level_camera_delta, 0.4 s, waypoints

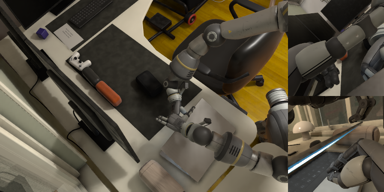R -14 1198 553, 62 52 -58, -52 -27 -81, 0, tips 12 35 104, 18 43 106, 3 41 105, -10 43 102, -23 44 92. L -85 1130 533, -35 88 31, 67 47 -57, 0, tips 104 -16 34, 16 -26 80, 4 -29 81, -11 -93 101, -30 -101 75. Camera 1252, -16 85 51, 98 18 0

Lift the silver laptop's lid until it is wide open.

R509522478500500500500t501504499i500497499m500500500r500500500l500500500 L498533501500500500500t500500500i500500500m500500500r500499500l500500500
